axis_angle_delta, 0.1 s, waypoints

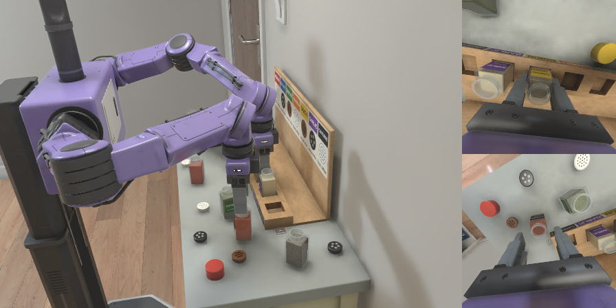R 433 -300 112, 0 0 -100, 21 98 0, 58. L 522 -91 65, 0 0 -100, -1 100 0, 45. Base. Camera 340 -1089 660, 9 88 -47, 99 -13 -7

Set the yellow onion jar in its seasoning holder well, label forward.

right position: 0.0 -0.1 -3.9; rotation: 0.56 0.37 0.75 0.8
left position: 0.1 0.0 0.0; rotation: -0.32 -0.45 0.84 0.6; gripper: 3.5
base: 0.0 0.0 0.0
